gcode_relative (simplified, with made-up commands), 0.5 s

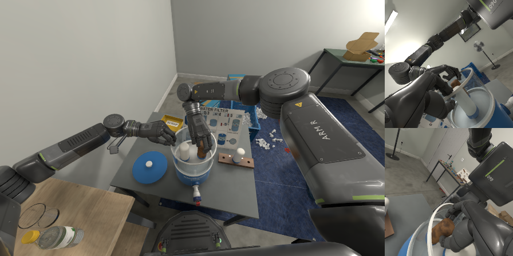R 400 -73 238, -20 -6 -98, -94 -26 20, 45, tips 15 17 124, 24 77 126, 7 77 125, -10 41 66, -21 39 60. L 411 58 248, -7 -64 -77, 7 76 -64, 1, tips 16 -35 122, 24 -52 126, 7 -51 124, -10 -43 56, -22 -41 51. Base. Head -4 46. Camera 101 -4 695, 65 -5 -76, -7 -100 1

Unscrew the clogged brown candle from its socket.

T1 G91 G1 X-1.1 Y-0.3 Z0.5 A0.0 B0.2 C-30.9 S45.2
T2 G91 G1 X-0.3 Y-0.4 Z0.2 A0.0 B0.0 C0.0 S0.0
